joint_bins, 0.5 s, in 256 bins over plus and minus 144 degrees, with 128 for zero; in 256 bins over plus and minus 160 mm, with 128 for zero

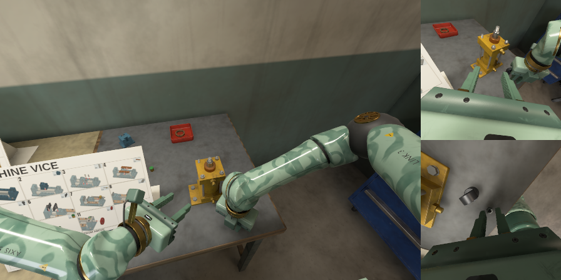R joints 81 33 -120 114 83 -73 -24, 333 -140 27, -1 0 -100, -71 -70 0, 21. L joints 86 33 -128 135 3 -71 -59, 368 16 173, 62 -62 -48, -71 -70 0, 48. Torso joints 399. Base. Head -13 44. Camera 126 -18 621, 71 -16 -69, -22 -98 0

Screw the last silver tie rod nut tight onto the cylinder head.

127 127 128 126 127 129 127 50 128 128 128 128 128 128 128 111 128 128 128 128 128 128
